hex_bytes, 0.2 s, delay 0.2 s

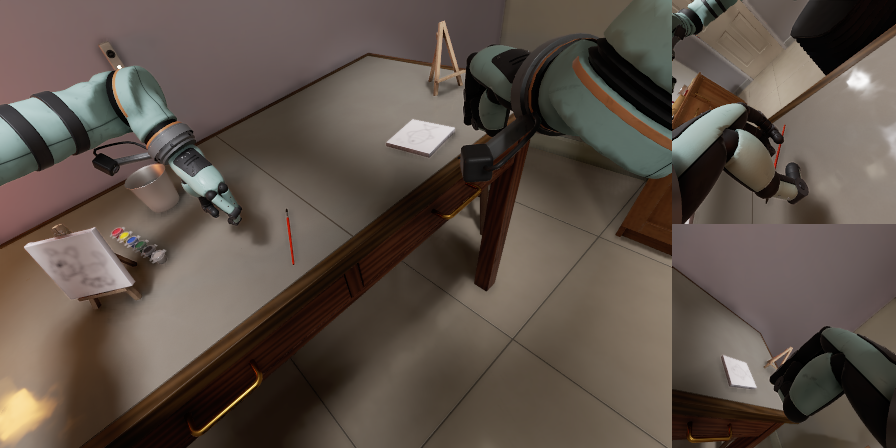R 114 195 336, -5 85 52, -9 -53 84, 0, tips 18 37 67, 14 40 105, 5 37 62. L -235 300 350, 0 100 -1, -82 0 57, 17, tips 14 -19 91, 14 -60 91, 5 -36 62. Camera 364, -14 69 71, 98 20 0

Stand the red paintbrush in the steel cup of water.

800800800800800800FFF8008008008008008008008008007E7739832808821624D8780C80180C802810819804807811
